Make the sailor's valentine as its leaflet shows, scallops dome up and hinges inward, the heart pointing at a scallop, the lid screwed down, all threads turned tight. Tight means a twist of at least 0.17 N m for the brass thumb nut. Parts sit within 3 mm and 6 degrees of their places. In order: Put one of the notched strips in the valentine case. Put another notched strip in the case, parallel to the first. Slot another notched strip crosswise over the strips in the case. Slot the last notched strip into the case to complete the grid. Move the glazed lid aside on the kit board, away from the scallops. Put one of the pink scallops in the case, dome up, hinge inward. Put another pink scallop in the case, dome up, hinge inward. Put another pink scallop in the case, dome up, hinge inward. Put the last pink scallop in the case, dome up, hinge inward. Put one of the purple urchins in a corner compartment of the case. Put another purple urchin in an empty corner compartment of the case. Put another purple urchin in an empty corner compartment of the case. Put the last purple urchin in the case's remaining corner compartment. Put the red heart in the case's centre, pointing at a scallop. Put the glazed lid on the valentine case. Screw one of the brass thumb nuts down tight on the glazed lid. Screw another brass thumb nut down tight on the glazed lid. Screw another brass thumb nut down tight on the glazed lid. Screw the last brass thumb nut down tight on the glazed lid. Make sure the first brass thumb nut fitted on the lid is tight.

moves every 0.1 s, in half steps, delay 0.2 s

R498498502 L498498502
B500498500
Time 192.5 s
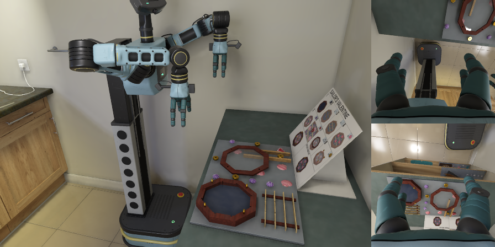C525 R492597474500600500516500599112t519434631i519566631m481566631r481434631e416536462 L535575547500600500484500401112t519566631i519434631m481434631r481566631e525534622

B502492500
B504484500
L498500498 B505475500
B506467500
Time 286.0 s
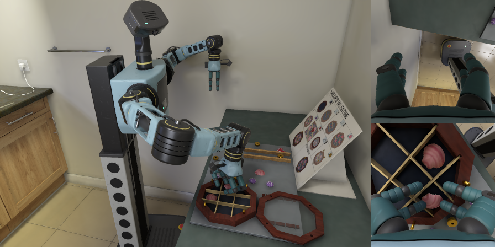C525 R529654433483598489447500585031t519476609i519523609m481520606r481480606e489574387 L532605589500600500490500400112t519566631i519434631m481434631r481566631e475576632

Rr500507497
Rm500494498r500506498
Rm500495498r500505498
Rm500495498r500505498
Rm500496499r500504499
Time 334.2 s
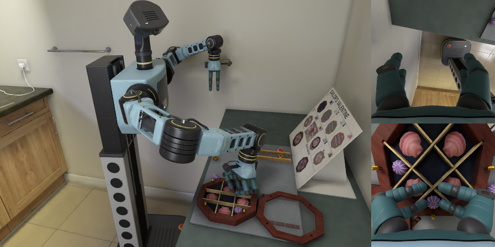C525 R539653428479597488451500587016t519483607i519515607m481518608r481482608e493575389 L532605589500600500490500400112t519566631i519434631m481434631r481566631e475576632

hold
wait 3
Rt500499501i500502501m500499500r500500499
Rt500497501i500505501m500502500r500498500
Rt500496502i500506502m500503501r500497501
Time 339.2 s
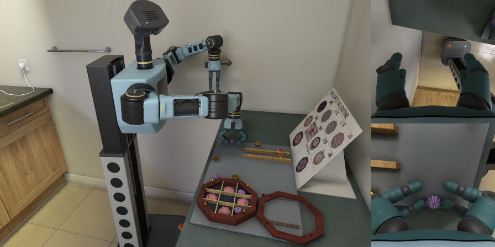C525 R548659519496597476402500518032t519476609i519524609m481524609r481476609e522584464 L532605589500600500490500400112t519566631i519434631m481434631r481566631e475576632

R498504498t500506500i500494500m500494500r500506500
R498506498t500504500i500498500m500498500r500503500
Rt500502499i500496499m500496499r500505499
Rt500502498i500495498m500495498r500506498
hold
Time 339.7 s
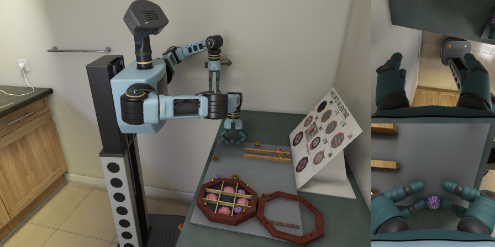C525 R548659519496597477402500518025t519480609i519521609m481521608r481478609e522584464 L532605589500600500490500400112t519566631i519434631m481434631r481566631e475576632

hold
Rt500502500m500497500r500503500
Ri500499500
Ri500499500m500497500r500503500
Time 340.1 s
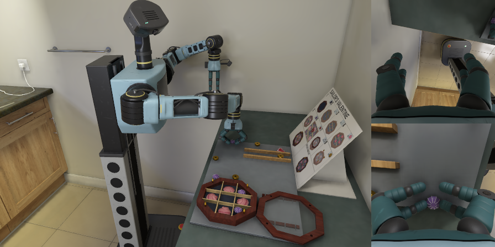C525 R548659519496597477402500518018t519482607i519516607m481518607r481482607e522584464 L532605589500600500491500400112t519566631i519434631m481434631r481566631e475576632

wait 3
R498496498
R498488498
R498480498
R496472496m500497499
R493462487500498500500
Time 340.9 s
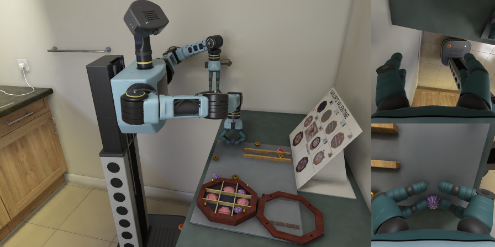C525 R548658519496597476402500518016t519483608i519515607m481518608r481482608e522584464 L532606589500600500491500400112t519566631i519434631m481434631r481566631e475576632

R489452475500494500500
R483448447500488500500
R476448418500482500500
R469458393500478500500e505456389
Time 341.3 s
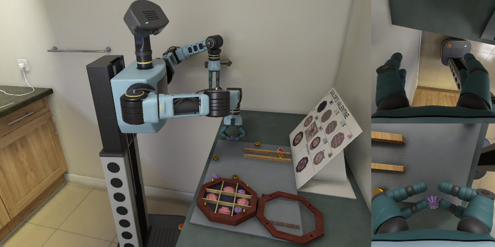C525 R547652516497597477401500515016t519483608i519515607m481518608r481482608e523581460 L532605589500600500490500400112t519566631i519434631m481434631r481566631e475576632

R464466381500474502500e494456380
R462476377498472502500
R459482375498472502500
R459488375498472502500
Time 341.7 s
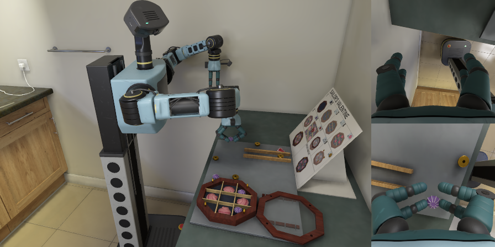C525 R543645499501597477400501502016t519483608i519515607m481518608r481482608e524573442 L532605589500600500490500400112t519566631i519434631m481434631r481566631e475576632

R459492375498472502500
R461496373498472502500
R461498373498472502500
R459500373498472502500
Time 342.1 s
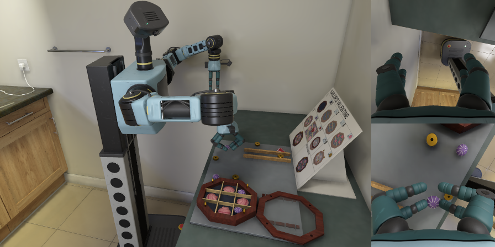C525 R537643478505597477401501485016t519483608i519515607m481518608r481482608e519568421 L532605589500600500490500400112t519566631i519434631m481434631r481566631e475577632

R459504375498472502500
R459508375498472502500e400502401
R462512377498472502500
R462516385498474502500
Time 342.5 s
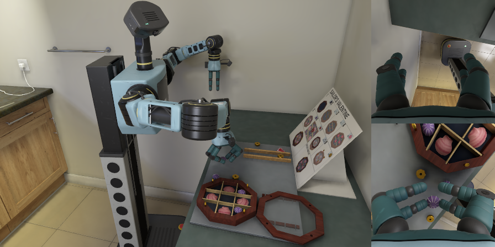C525 R531643456508597478405501468016t519483608i519515607m481518608r481482608e506568400 L532605589500600500490500400112t519566631i519434631m481434631r481566631e475577632

R466522399498478500500
R472526422498482500500
R481528446498488500500
R489522469
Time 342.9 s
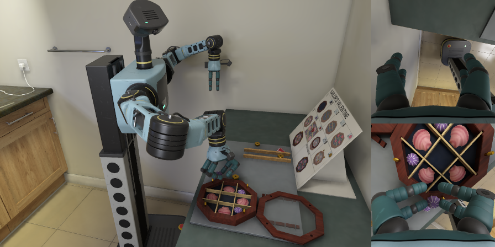C525 R526646437511597480411501455016t519483608i519515607m481518608r481482608e486570385 L532605589500600500491500400112t519566631i519434631m481434631r481566631e475576632

hold
hold
hold
hold
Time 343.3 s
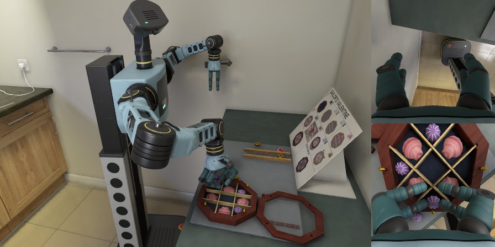C525 R524649432512597480413500451016t519483608i519515607m481518608r481482608e478573382 L532605589500600500491500400112t519566631i519434631m481434631r481566631e475576632

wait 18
R500508502
R500516502
R500518502
R498516500
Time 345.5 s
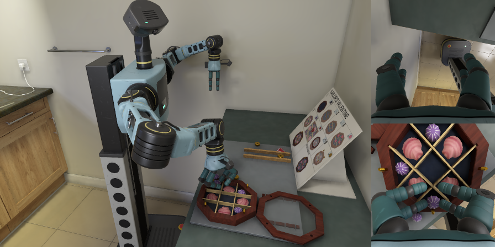C525 R525649432512597479413500451016t519483608i519515607m481518608r481482608e479573382 L532605589500600500490500400112t519566631i519434631m481434631r481566631e475576632

R498510500
R498508500
hold
hold
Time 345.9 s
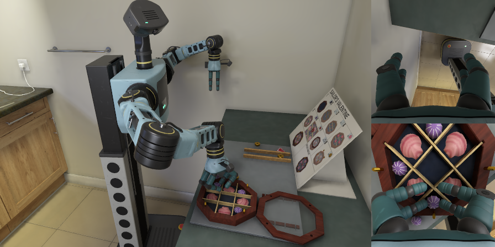C525 R525652432511597479413500451016t519483608i519515607m481518608r481482608e480574382 L532605589500600500490500400112t519566631i519434631m481434631r481566631e475576632

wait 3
Rt500499500i500501500m500498499r500502499
Rt500498501i500503501m500501500r500499500
Rt500496502i500505502m500503501r500497501
Ri500505502m500503501r500497501
hold
Rt500499500
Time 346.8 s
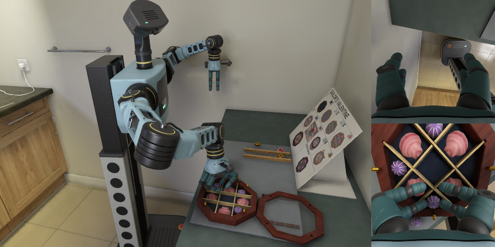C525 R525653432512597479413500451020t519481609i519518608m481519608r481481608e480574382 L532605589500600500490500400112t519566631i519434631m481434631r481566631e475576632

hold
Rr500499501
hold
Rr500498501
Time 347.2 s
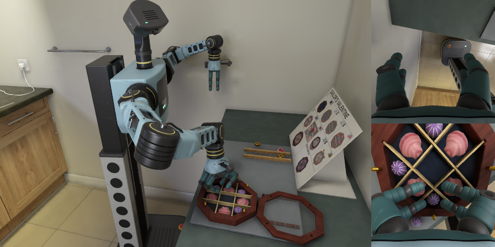C525 R525653432512597479413500451026t519479609i519521609m481521609r481480609e480574382 L532605589500600500490500400112t519566631i519434631m481434631r481566631e475576632

hold
Rt500497500i500503500m500503500r500495501
R498494498r500495501
R498488498r500494501
R498476500
R498466500500498500500r500500499
R503468512500472500500
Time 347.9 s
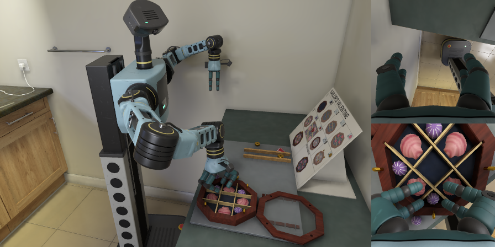C525 R525652432512597480413500451031t519476609i519524609m481524609r481475610e480574382 L532605589500600500490500400112t519566631i519434631m481434631r481566631e475576632

R509478527500438500500r500501500e502488502
R512488541500408500500e509486505
R513494549500392500500
R511498551500388500500
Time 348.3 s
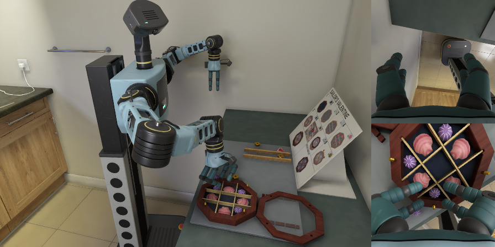C525 R526647435516597482425500434032t519476609i519524609m481524609r481475609e479572382 L532605589500600500490500400112t519566631i519434631m481434631r481566631e475576632

R509500553502386498500
R504502556502386498500
R502502556502386498500e506494501
R498504557502386500500e515490507
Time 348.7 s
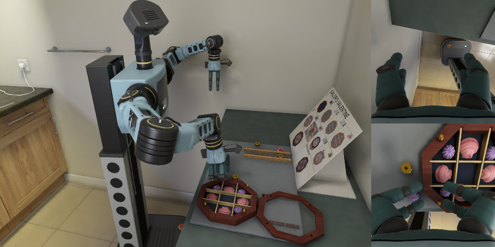C525 R528647444523597495482499402032t519476609i519524609m481524609r481476609e480571382 L532605589500600500490500400112t519566631i519434631m481434631r481566631e475576632

R495506555502386500500e517490506
R493510553502386500500
R491514551502388500500e525512510
R488522543502402500500e527516511
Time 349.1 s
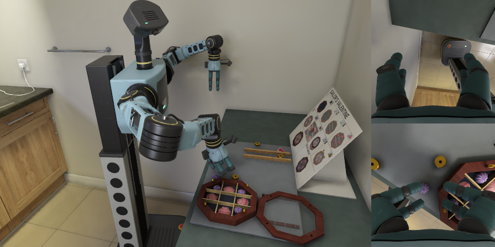C525 R528648454521597511549499413032t519476609i519524609m481524609r481476609e483570384 L532605589500600500491500400112t519566631i519434631m481434631r481566631e475576632

R489528535502422500500e529514513
R492524521502450500500
hold
hold
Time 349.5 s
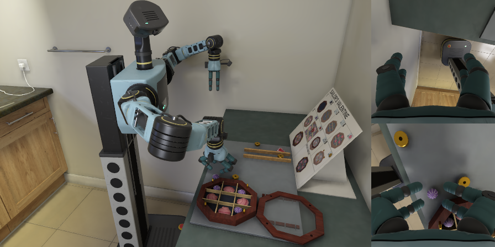C525 R526652462511597520588500452032t519476609i519524609m481524609r481476609e488571386 L532605589500600500490500400112t519566631i519434631m481434631r481566631e475576632

hold
hold
R498510498
R498520498
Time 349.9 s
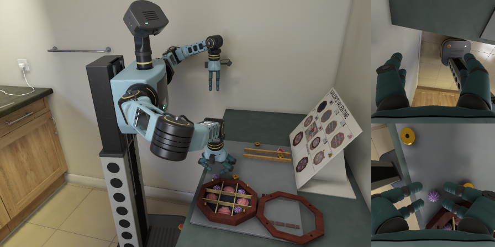C525 R525653463510597522591500458032t519476609i519524609m481524609r481476609e489572386 L532605589500600500490500400112t519566631i519434631m481434631r481566631e475576632

R498526498
R498526498
R498522498
R498518498
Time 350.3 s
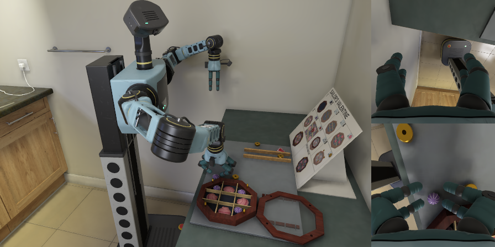C525 R526656463510597522591500458032t519476609i519524609m481524609r481476609e489573387 L532605589500600500491500400112t519566631i519434631m481434631r481566631e475576632

R498512500
hold
R498504500
hold
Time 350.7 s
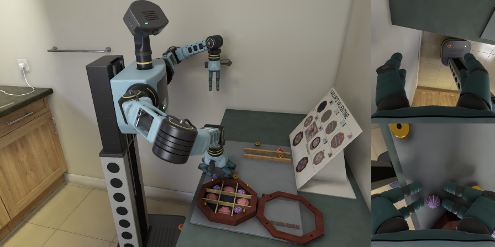C525 R526659462510597521591500458032t519476609i519524609m481524609r481476609e490574387 L532605589500600500490500400112t519566631i519434631m481434631r481566631e475576632

hold
R498504500t500511500i500489500m500489501r500511501
R498506500t500502499i500497499m500497499r500503499
Rt500503498i500495498m500495498r500506498
Rt500502498i500495497m500495498r500506498
Ri500495498
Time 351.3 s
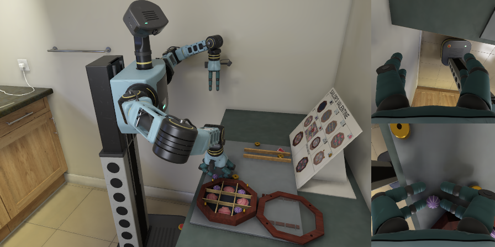C525 R525659463510597521591500458021t519482609i519518609m481519609r481480609e491574387 L532605589500600500491500400112t519566631i519434631m481434631r481566631e475576632

hold
Ri500499500r500504499
R498504498
hold
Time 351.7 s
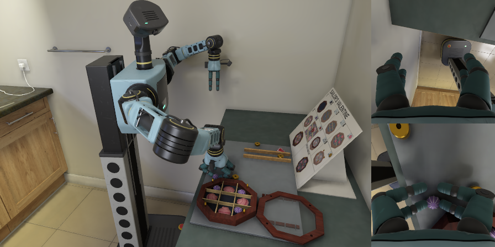C525 R526659463510597521591500458015t519483607i519514607m481518608r481482608e491574387 L532605589500600500491500400112t519566631i519434631m481434631r481566631e475576632

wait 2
R498502498
R498496498
R498488498
R498480498
R498474498
R497462492500502500500
R496452480500508500500
